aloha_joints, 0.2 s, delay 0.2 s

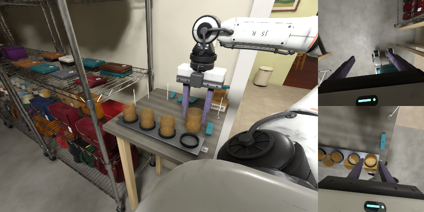R joints 53 131 -41 124 -61 92 -86, 202 -485 107, -1 -1 -100, -100 1 1, 55. L joints 160 23 -132 75 149 -106 36, 396 193 329, 0 0 -100, 0 -100 0, 128. Torso joints 214. Base. Head -61 31. Camera 114 -78 387, 42 -75 -52, -87 -49 0
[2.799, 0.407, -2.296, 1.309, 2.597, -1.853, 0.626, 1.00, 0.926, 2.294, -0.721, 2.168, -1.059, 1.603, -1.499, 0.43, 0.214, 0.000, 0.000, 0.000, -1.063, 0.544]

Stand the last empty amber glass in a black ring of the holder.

[2.799, 0.408, -2.296, 1.311, 2.597, -1.851, 0.626, 1.00, 0.937, 2.300, -0.723, 2.260, -1.043, 1.566, -1.424, 0.35, 0.214, 0.000, 0.000, 0.000, -1.062, 0.544]
